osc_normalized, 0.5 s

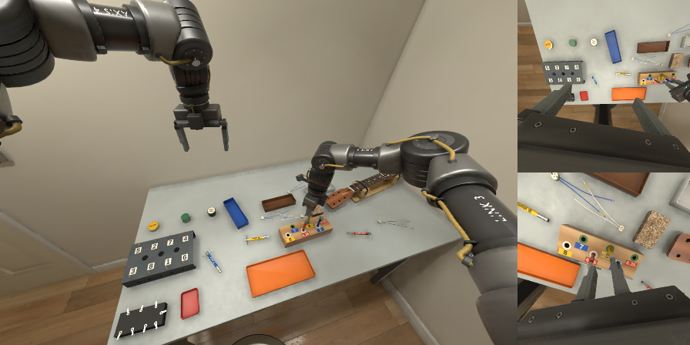R 580 -231 154, 0 0 -100, 77 -64 0, 25. L 586 148 477, 0 0 -100, 0 -100 0, 110. Base. Camera 135 -2 759, 76 -2 -65, -2 -100 0

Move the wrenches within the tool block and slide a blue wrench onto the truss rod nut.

[-0.062, 0.038, 0.007, 0.000, 0.000, 0.576, 0.54, 0.000, 0.000, 0.000, 0.000, 0.000, 0.000, -1.00, 0.000, 0.000, 0.000]
